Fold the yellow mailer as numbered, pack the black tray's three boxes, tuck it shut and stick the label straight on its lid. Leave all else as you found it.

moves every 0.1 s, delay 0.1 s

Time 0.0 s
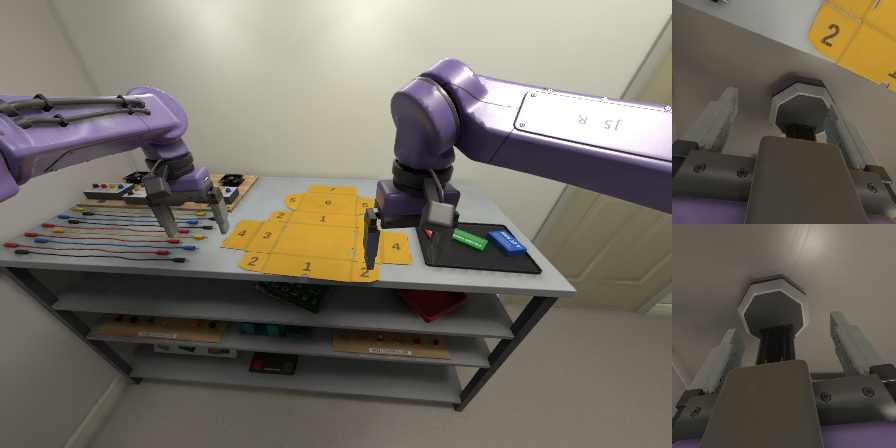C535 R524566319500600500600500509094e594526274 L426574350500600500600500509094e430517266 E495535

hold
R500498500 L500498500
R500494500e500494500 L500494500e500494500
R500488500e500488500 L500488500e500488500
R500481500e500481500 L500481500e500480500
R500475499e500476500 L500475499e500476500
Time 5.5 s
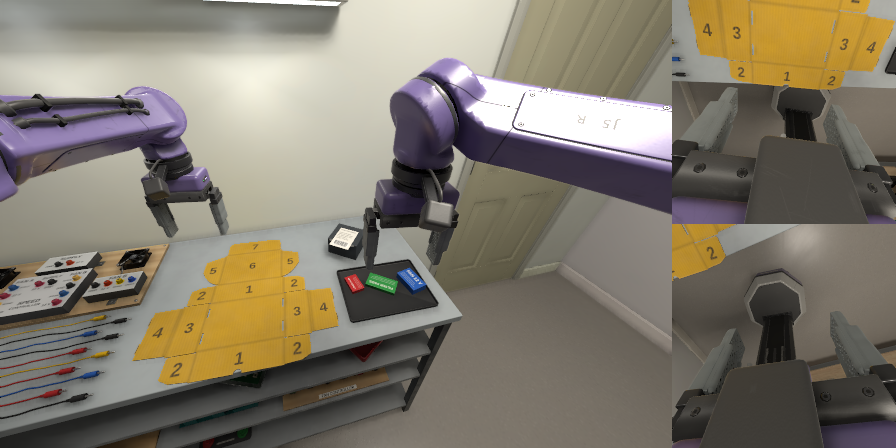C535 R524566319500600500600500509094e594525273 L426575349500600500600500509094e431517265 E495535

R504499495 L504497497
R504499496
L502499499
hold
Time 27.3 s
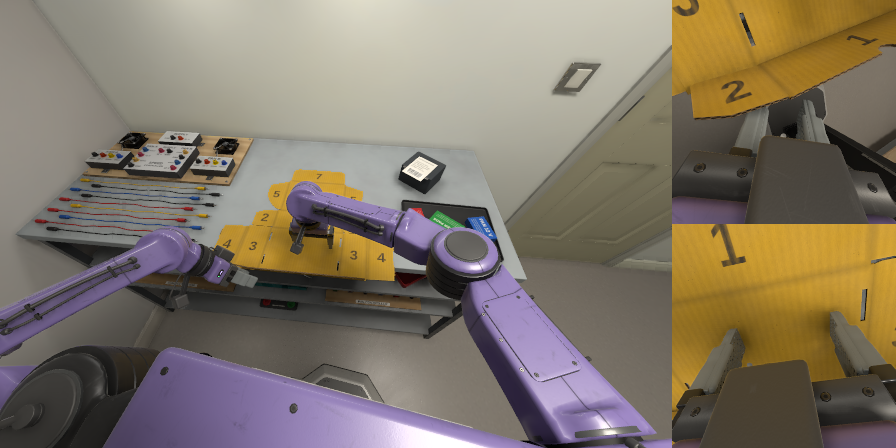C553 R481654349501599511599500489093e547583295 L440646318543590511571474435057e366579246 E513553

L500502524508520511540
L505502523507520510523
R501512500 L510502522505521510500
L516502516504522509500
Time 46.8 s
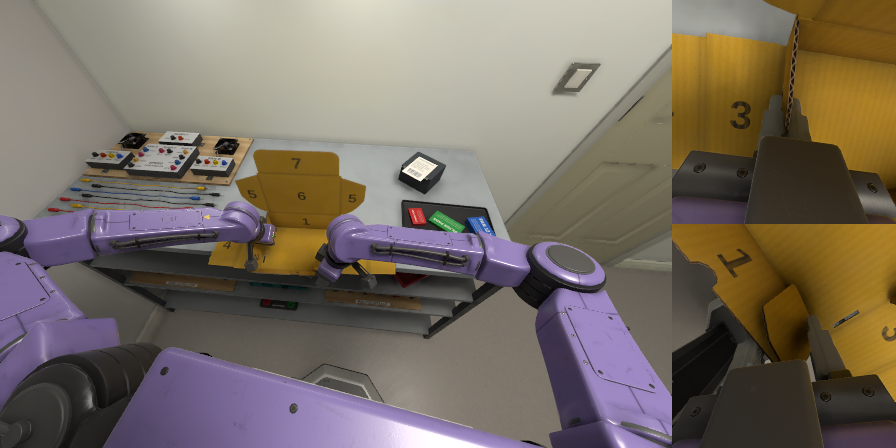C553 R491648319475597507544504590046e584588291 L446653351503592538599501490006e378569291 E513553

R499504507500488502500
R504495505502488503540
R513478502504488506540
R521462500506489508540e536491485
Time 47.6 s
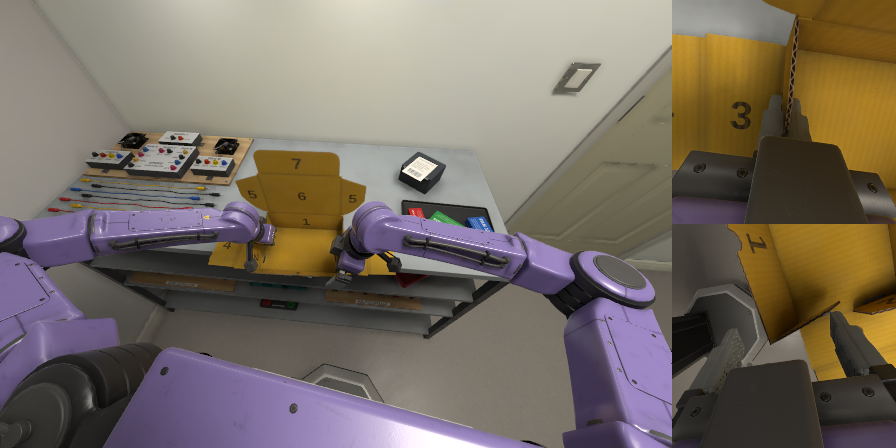C553 R502632319463592513518493598093e601586282 L446653350503593538599501489007e378569291 E513553

R553515498503500505460e544512456
R555523496502501504500e543512451
R556527496502501503460e539511448
R557527496502501503460e535507446
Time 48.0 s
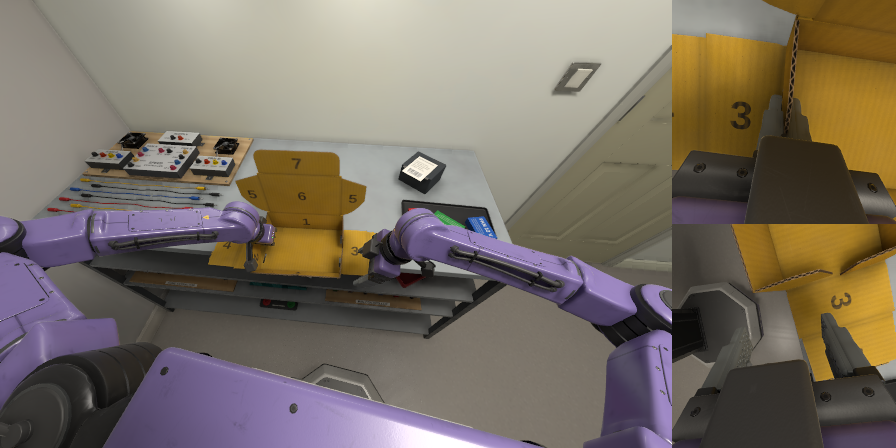C553 R520638318458589517518491598051e616589267 L446653350503593538599501489007e378569291 E513553

R557527497502501503460e531505445
R557527497502501504478
R557528496502501504500
R547523497502501503500
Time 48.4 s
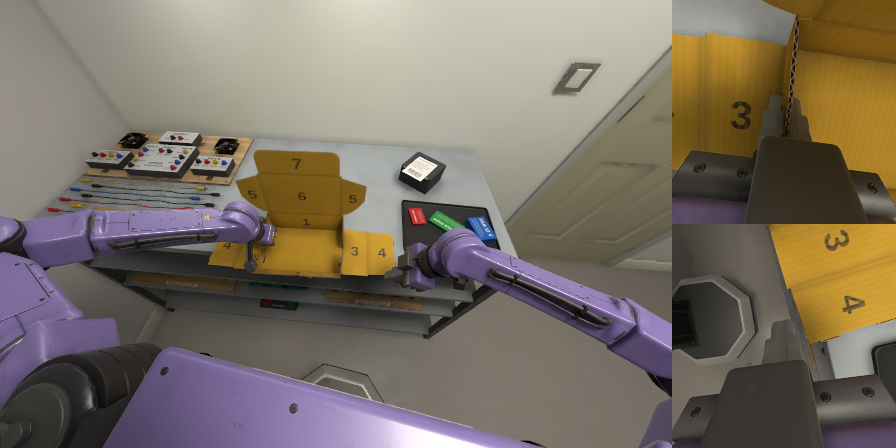C553 R537646316454587519520489597000e625590248 L446653350503593538599501489007e378569291 E513553

R529514499
hold
hold
hold
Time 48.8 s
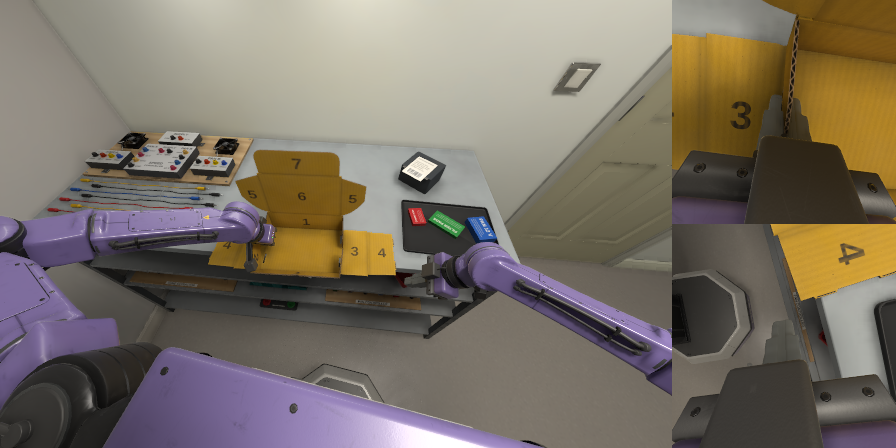C553 R547650315453586521521488597000e628589242 L446653350503593538599501489007e378569291 E513553

R500501502
R499504504
R495517512500497500500
R490531522500495500500
R483535527500493500500e483523530 L499513500
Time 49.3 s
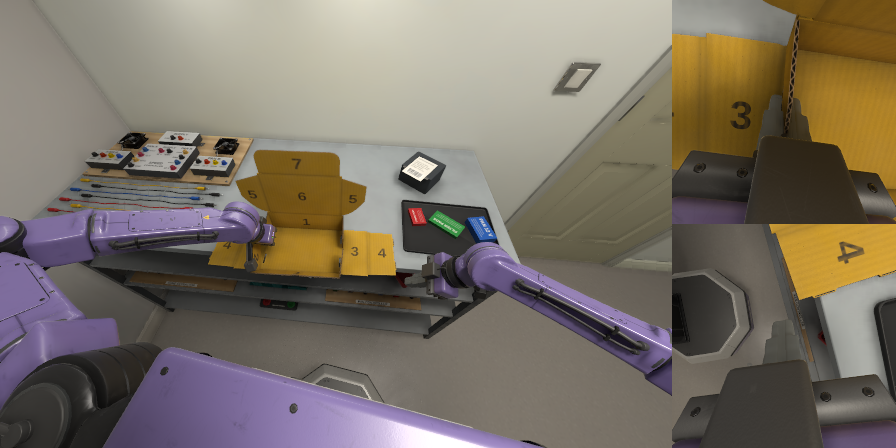C553 R546653317452586520519488597000e626591246 L446653350503593538599501489007e378569291 E513553

R479525526500494500500e481521531
R480497518500496500500e487509523
R483470511e495494515
R481451506e499486512
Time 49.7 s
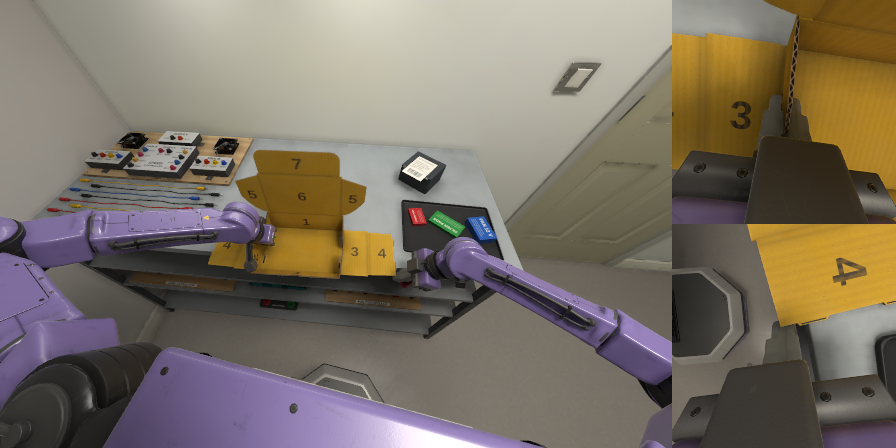C553 R541658324452586517513488598000e622595253 L445653350503593538599501490007e377569291 E513553

R473446504e497484516
R467449505e494484521
R463452505e489487526
R457458505500500500500
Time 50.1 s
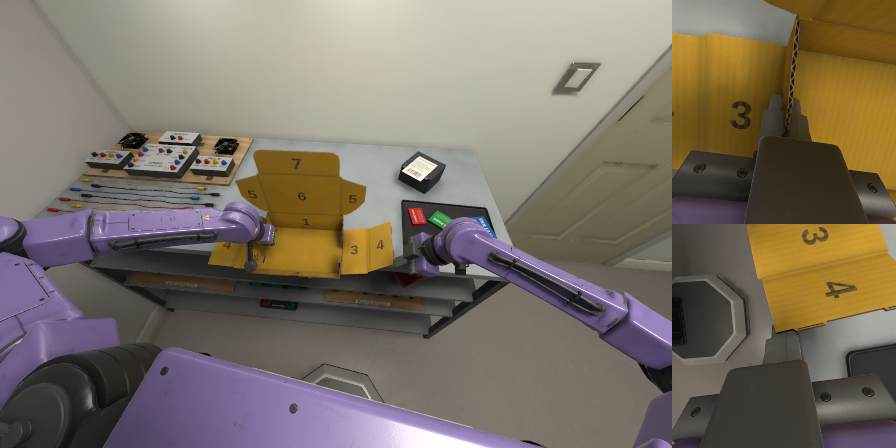C553 R532639325451586517513487598000e620589260 L446653350503592538599501489007e378569291 E513553

R451465506502501500540
R447474504506504500540
R446484500510506500540e480498527
R450493493512507500540e479504523
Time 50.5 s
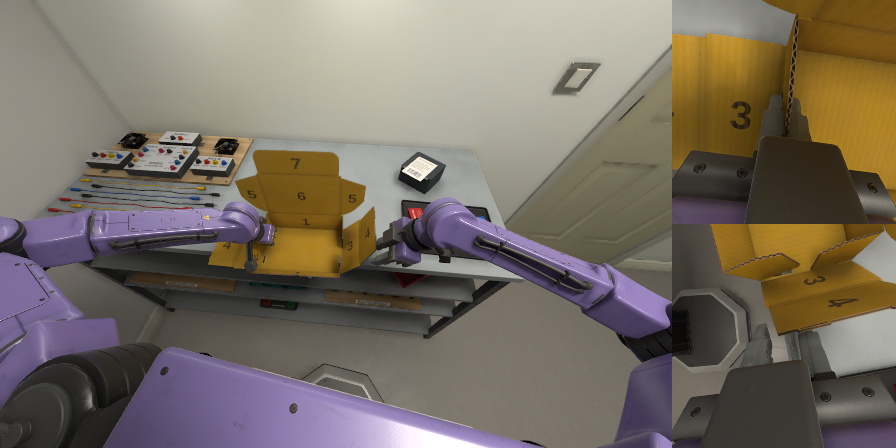C553 R518630326452585522515484597053e614586270 L446653350503592538599501489007e378569291 E513553

R454500487513507499538e478508521
R458507488514508497500e475510522
R461511492515508495500e470511524
R465515498513507494500e465511525
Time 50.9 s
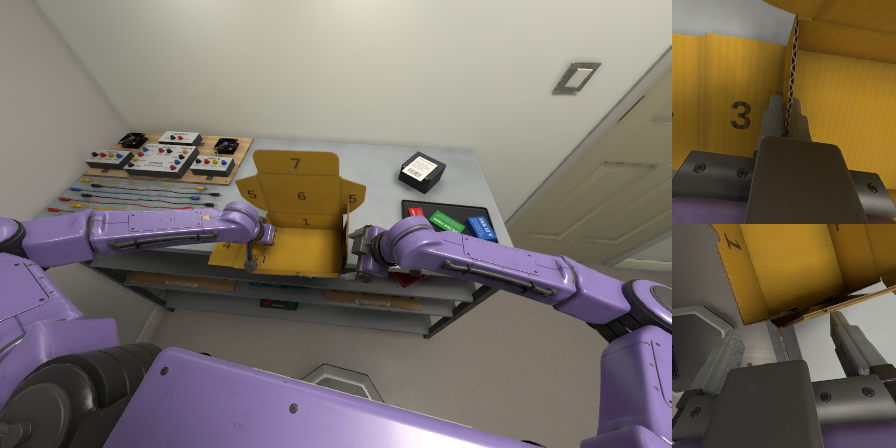C553 R501630322458581541524466591094e605589278 L446653350503592538599501489007e378569291 E513553

R469516504510505492500e462509525
R476514515505503492500
R482511526501501492500
R487508534497499492500
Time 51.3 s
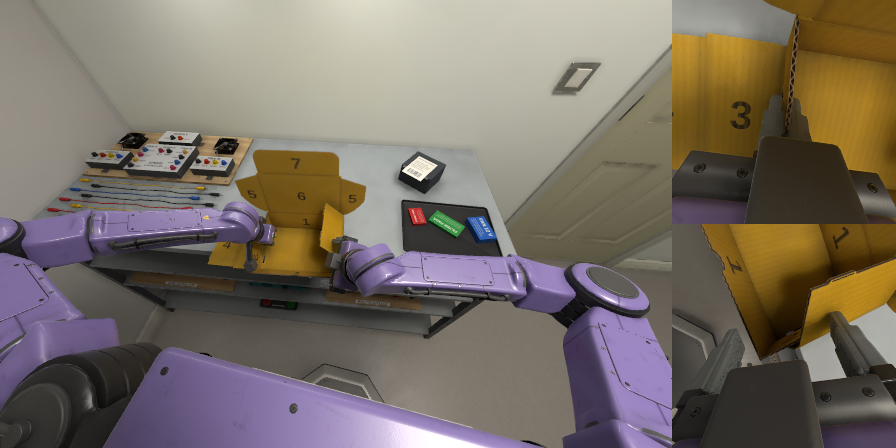C553 R493634325467580550525456586094e593591286 L446653351503592538599501489007e378569291 E513553

R489508536494497492500e473493515
R488511531491497489500e467492516
R486516523490497485500e461491517
R488524515491498483500e460494515 L503513498500502497505
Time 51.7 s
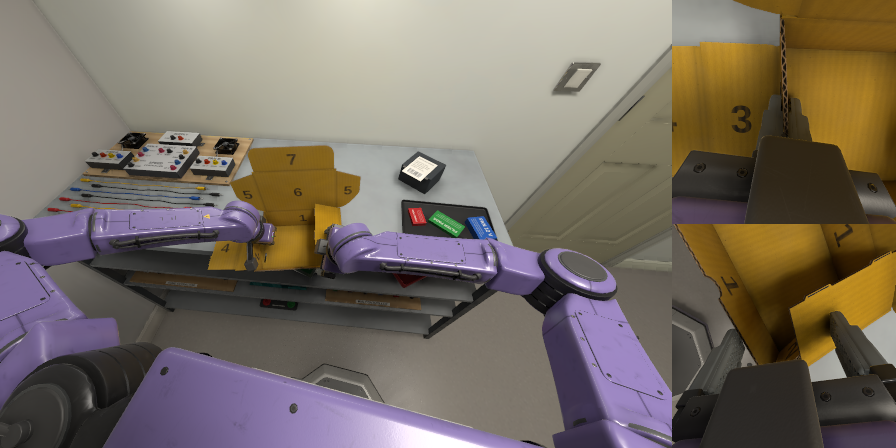C553 R489637334477587543517460590094e583588292 L444654351500593538600503492008e378569292 E513553

R492533509492499482500e463500511 L503513498
R499542507490498482500
R498503506499500500500e500500500 L498504505499500500500
R497502506498500503500e506503498
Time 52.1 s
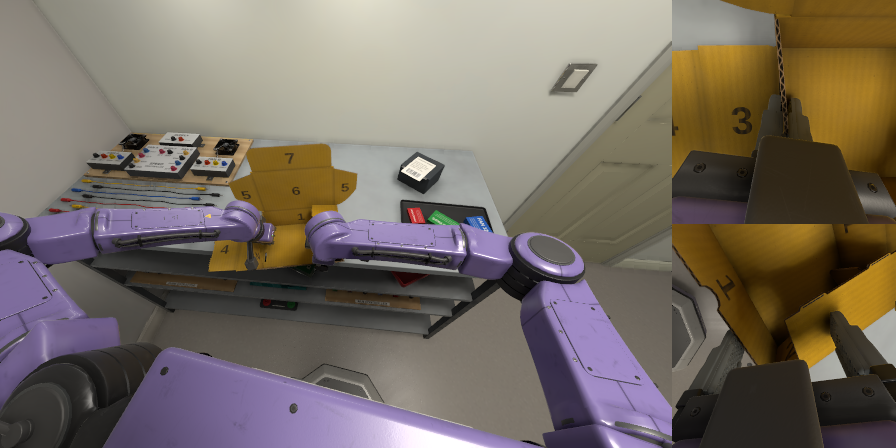C552 R489638336493589544512457589094e575584296 L444654353500592538600503492008e378569294 E513553

Re506504498
hold
hold
R500503500 L500504501
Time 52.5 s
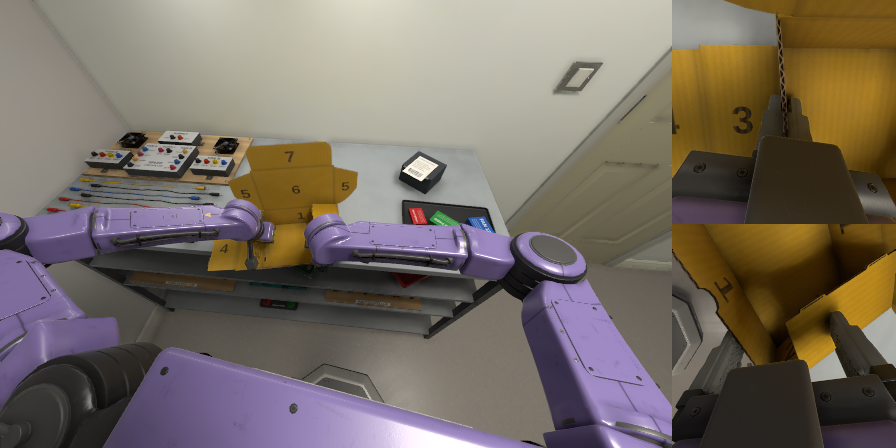C553 R489637335489588545514456589094e577584294 L444653352499593538600504493008e379569292 E513553

L501504501
hold
hold
hold
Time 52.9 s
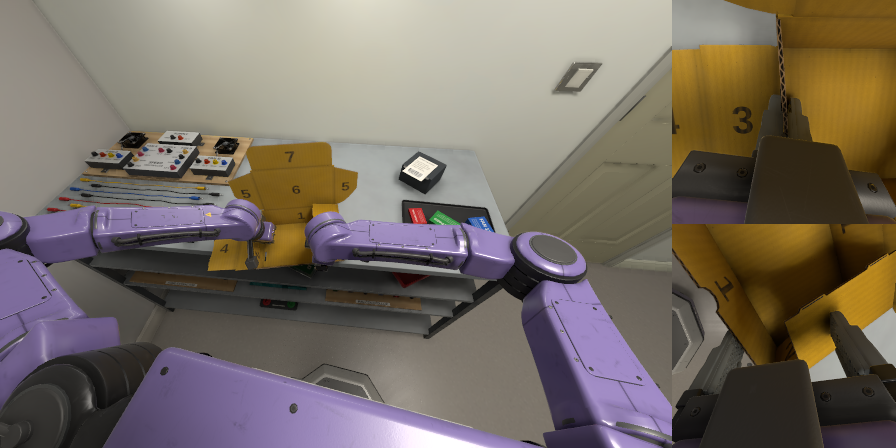C553 R489637335489589544514457589094e577584294 L444653352499593538600504493008e379569292 E513553

hold
hold
hold
hold
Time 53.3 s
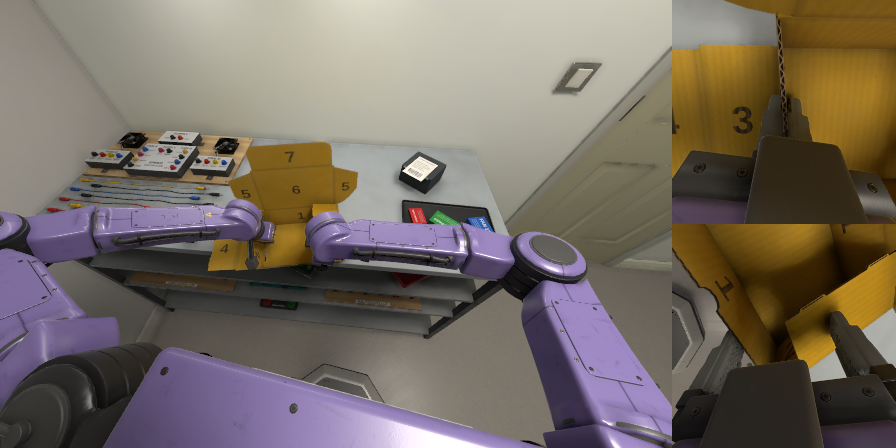C553 R489637335489589544514457589094e577584294 L444653352499593538600504493008e379569292 E513553

hold
L501504501
hold
hold
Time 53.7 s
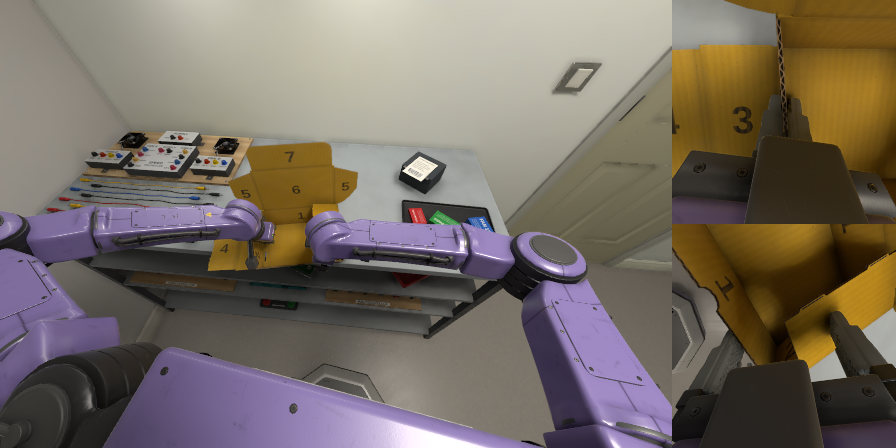C553 R489637335489589544514458589094e577584294 L444653352499593538600504493008e379569292 E513553

hold
hold
R503501498500497505500 L501504501500501496490
R506499494501496510500 L501504501499501495500
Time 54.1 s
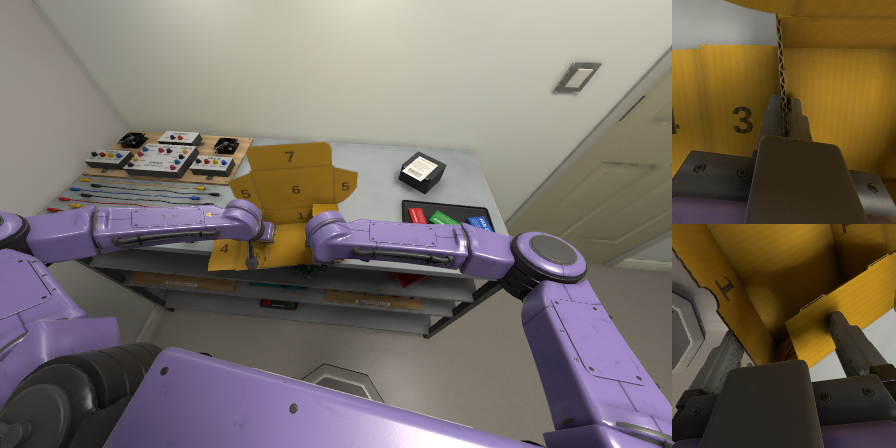C553 R489637335488589544514457589094e578585293 L444653352499593538600504493008e379569291 E513553

R509497488503496515500 L502504499497501495500
R510496483504497517500e540517480 L504505497493502496500
R508496477504500516500e535517480 L505505495489501498500
R505496473504504513500e526516483 L505506493485501499500
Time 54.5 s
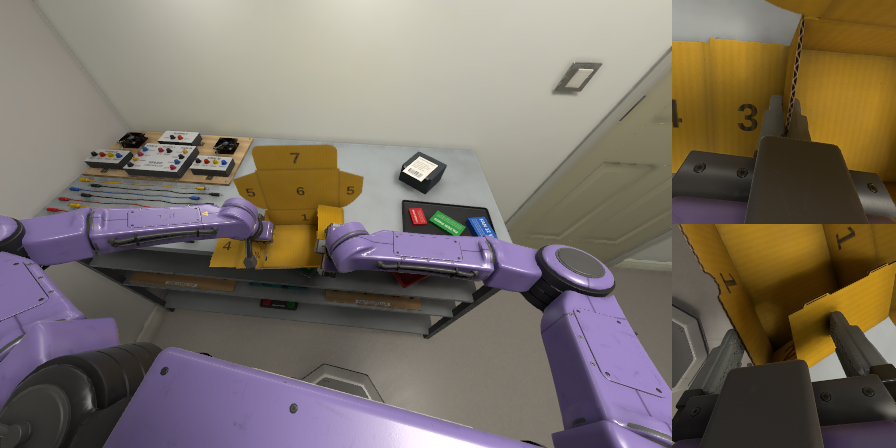C553 R492636328470582549520455587094e590589288 L445653351502594533600500492006e378569291 E513553

R501497473503507509500 L505507493483500500500
R497499477502508506500 L504508493482500500500
R497500486 L502509494485500500500
R498501493 L501510496
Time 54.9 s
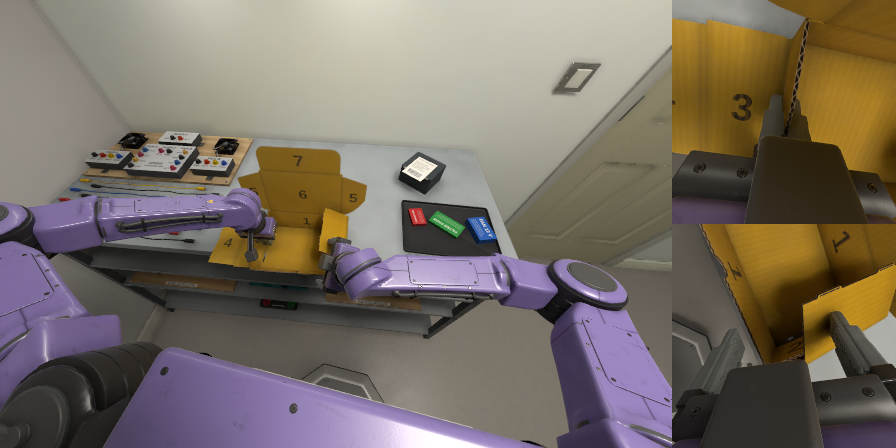C553 R492635322468578554529454584094e593592285 L446653350501598520600500492006e382566295 E513553

L501514497492500499500
L500518498494500499500
hold
L499515501
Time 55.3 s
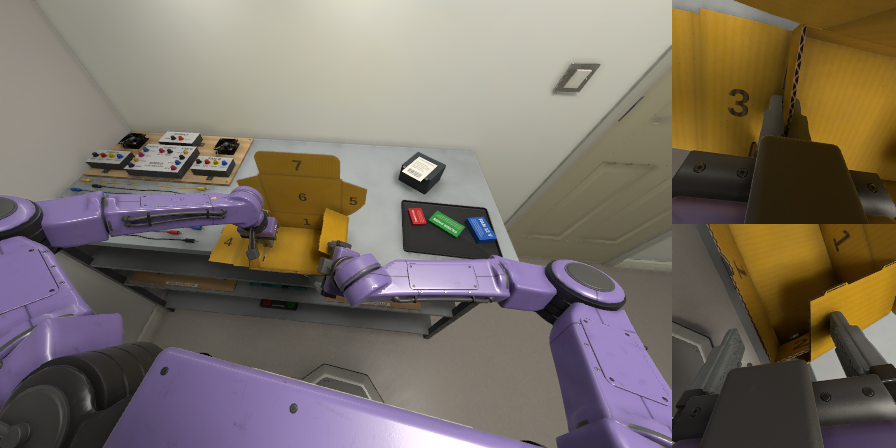C553 R492635321468578554530454584094e592593286 L446654350501598518600500492006e382566298 E513553

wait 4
R499502505
R499503506
R499504507
R499504507
hold
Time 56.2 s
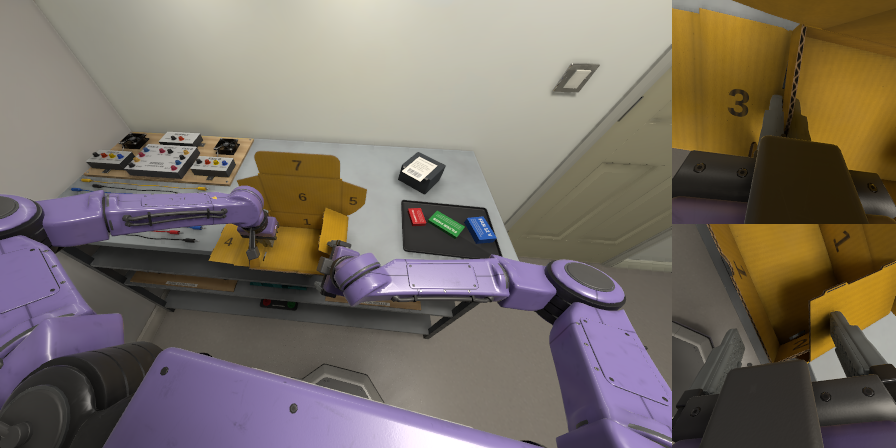C553 R491635322468578554530454584094e592593287 L446654350501598518600500492006e383566298 E513553

hold
hold
L499515501492500499507
L499516501489500500500
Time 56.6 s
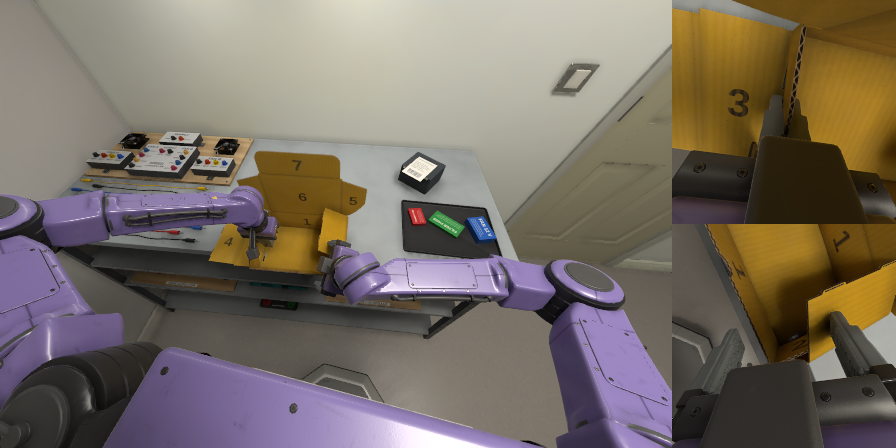C553 R491635322468578554530454584094e592593287 L446654350501599517600500492006e383566298 E513553

L499516501486500500500
L499515502486500500500
R499502504 L499508502489499500507
L499501502
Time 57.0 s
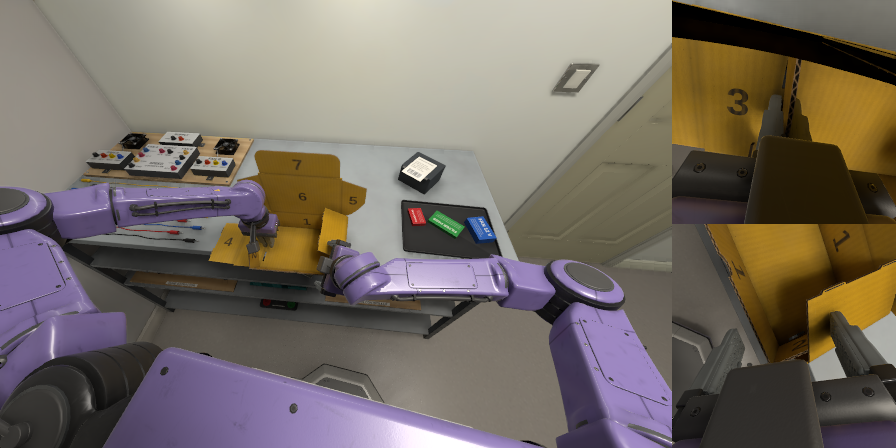C553 R491635322468578554530454584094e592593286 L446655349500600504600500492007e386565301 E513553

L501499502496496499500
L503499501498492499500
L508499499499486500507
L511500500499483500500e508499508
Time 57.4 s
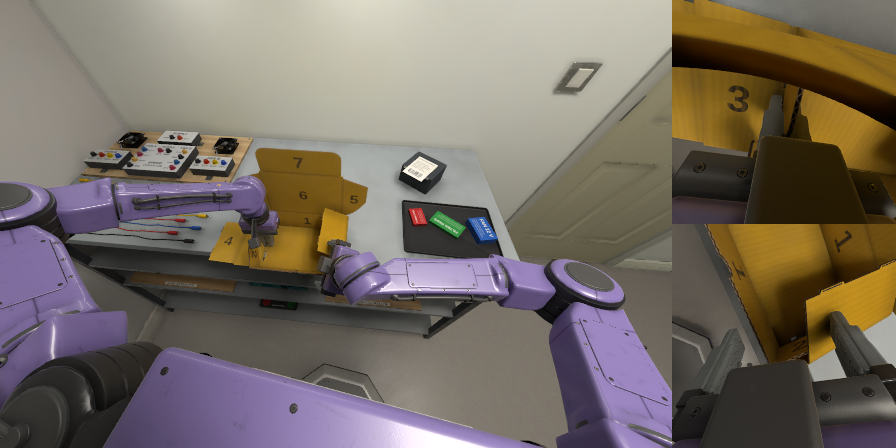C553 R492635322468578553530455584094e593592285 L447654349501600502600499500006e387563301 E513553

L512500501500482500500
L511501502500484499500
L507502501500489499500
L504504501
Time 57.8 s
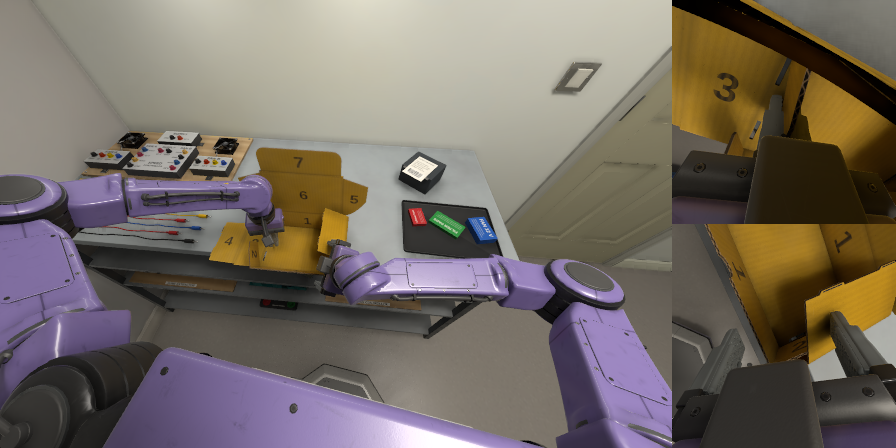C553 R491635322468578554530455584094e592592285 L451654349500600502598500519006e390563303 E513553

L501509500
L500515500
L499515500
hold
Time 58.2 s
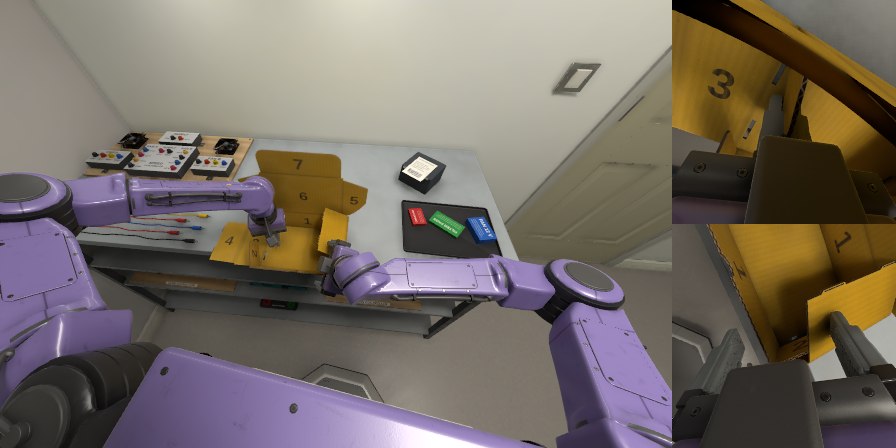C553 R491635322468578554530454584094e592593286 L451655350500600503598499520007e390563305 E513553

L499514500
hold
hold
R499503512498500499500 L499514500499500500490
R497504521497500498500
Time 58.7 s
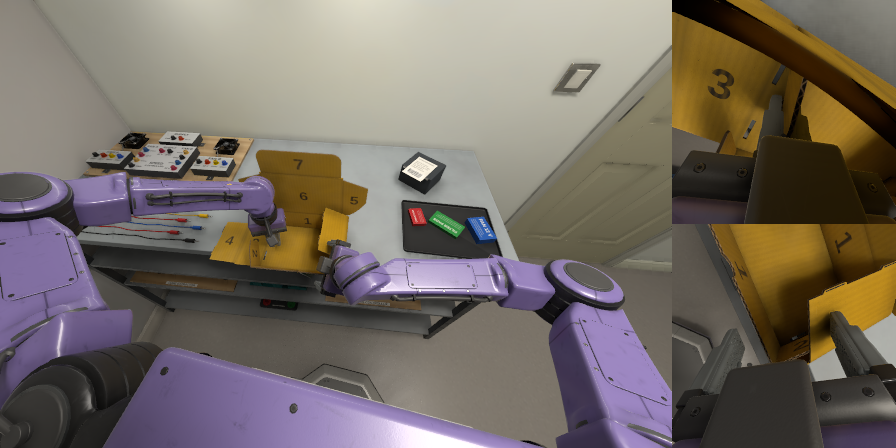C553 R491636323468578554530455584094e592593286 L451655350500600503598499520006e390563305 E513553

R496504529495500497500e488497507
R494504530493499496500
R493505530491497494500
R493506530491497493500 L499514500499501499500
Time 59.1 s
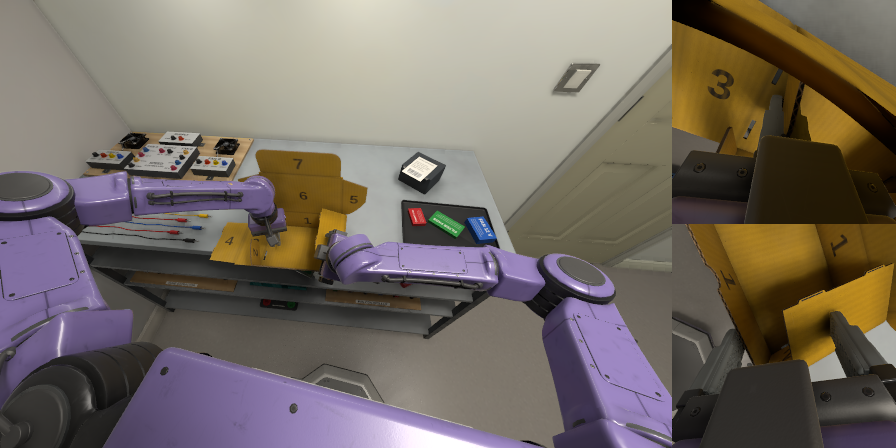C553 R490636331472583548527459587094e587591289 L451655350500600502598500521006e391563305 E513553

R495505522493498495500
R497504513
hold
R499502505499500500500
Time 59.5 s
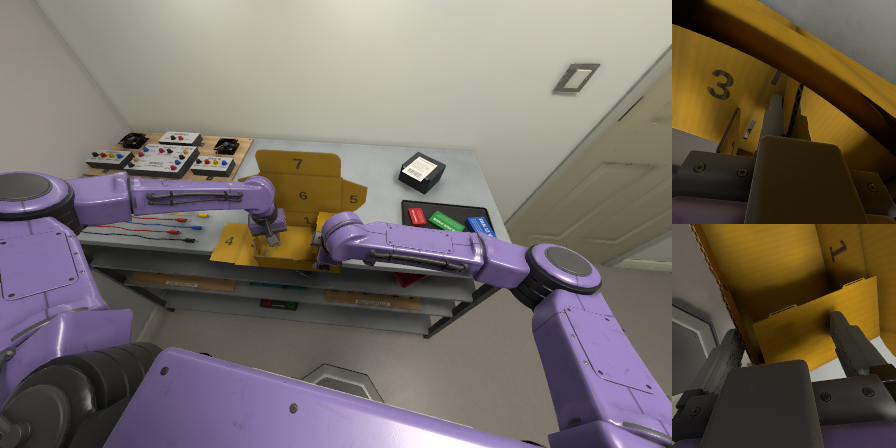C553 R488637335475587543523463590094e583589292 L451655350500600502598500520006e391563305 E513553

hold
hold
hold
hold
R496510506496498494500
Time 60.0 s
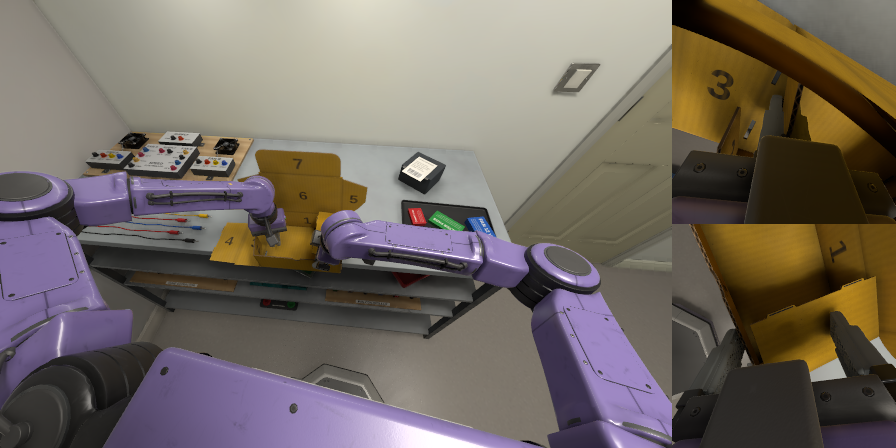C553 R488637336475587542523463590094e583588292 L451655350500600502598500520006e390563305 E513553

R493517508493496489500e475499508
R495526508492496484500e469499509
R499531506493497483500e468500508
R507533504492498482500e472500506
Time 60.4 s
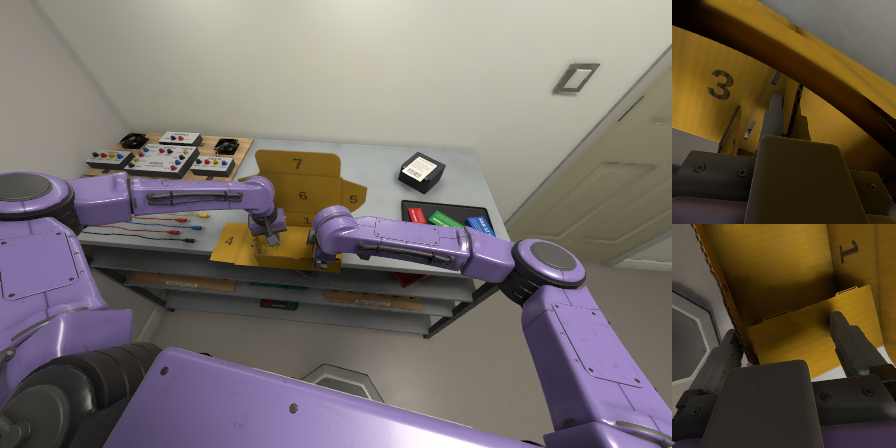C553 R487643337486593535514467593094e575588294 L451655350500600502598500520006e391563305 E513553

R513532502490499482500e475502504
R517529502487499485500
R518526501486499488500
R518516501489500493500 L498514500
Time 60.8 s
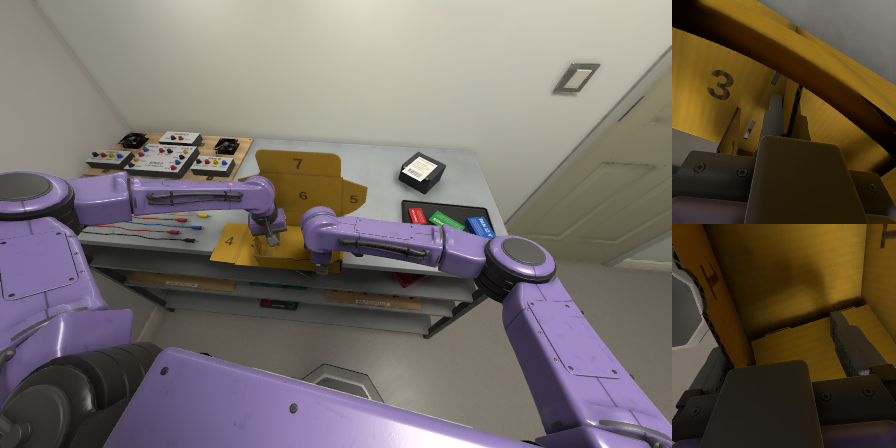C553 R491652337502597524508475597094e568588295 L451655350500600502598500520006e391563305 E513553

R519507500 L497514500
R519500501 L496514501
R522500502 L495514501
R519502502499502499500e515501497
